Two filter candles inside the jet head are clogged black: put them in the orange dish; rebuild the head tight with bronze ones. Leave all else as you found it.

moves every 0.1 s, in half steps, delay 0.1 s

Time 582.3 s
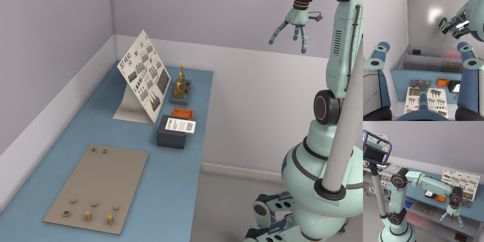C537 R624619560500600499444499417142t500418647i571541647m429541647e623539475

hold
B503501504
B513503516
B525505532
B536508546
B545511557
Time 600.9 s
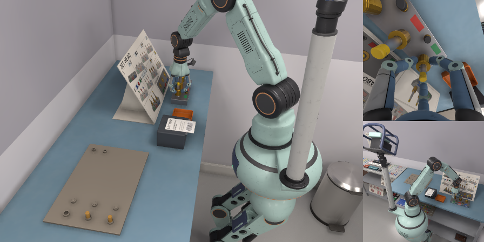C537 R505683559500600502516502401028t500477646i519511646m481511647e540559507

R498500499503616507500t500499500
R500500500501616506500i502501500m498501500
R502500501501616506500t500499500
R500500500500618507500t500499500m499500500
R500498500500616507500
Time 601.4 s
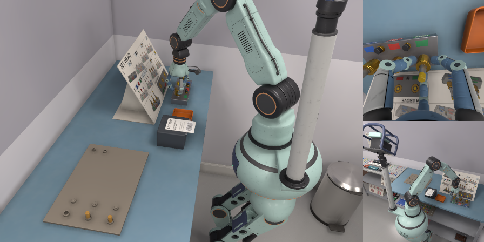C537 R505683559501600506420505440035t500475646i522513646m478514647e539558506

R500500500500616507500
R500500500500616507500
R500500500500616507500
R499500502500616507500
R500500500500616507500
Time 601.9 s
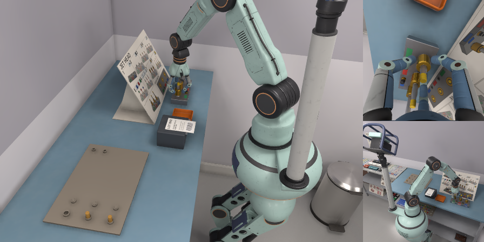C537 R504683559501600505406499534036t500474646i522513646m477514647e540558506

R500500500500614507500
R500500500500616507500
R500500500500618507500
R500500500500616507500
R500500500500614507500
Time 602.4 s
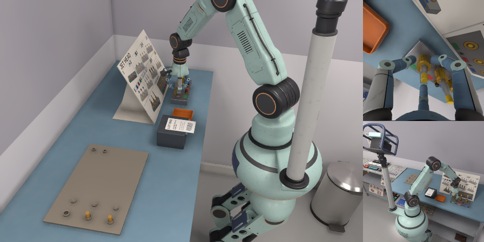C537 R504683559501600505501495600036t500474646i522513646m477513647e540558506

R500500500501616506500
R500500500501618506500
R500500500500616507500
R500500500500614507500
R500500500500616507500
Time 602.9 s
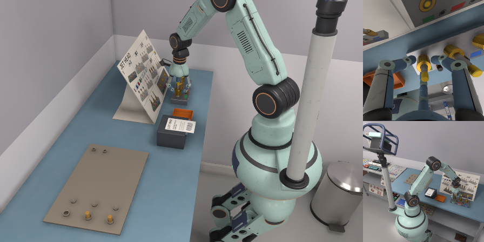C537 R504683559501600505590497543036t500474646i522513646m477513647e540558506

R500500500500616507500t500505500i497497500m505497500
R502500501494616506500
R502500501489608505500i497498500
R499500502492566502500t500502500i496498500m505497500
R500500500497524501500t500500499m500499500
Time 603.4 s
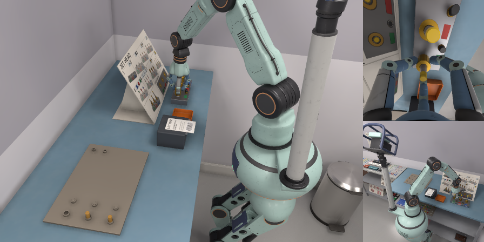C537 R505683559500600501580501440029t500477647i520511646m481512647e540559508

Rt500501500i499500500m502498499
Rt500506498i494497497m508495496
R500500500500490500500t500511496i489494494m513492493
R500500500500450500500
R500500500501406498500m512493494
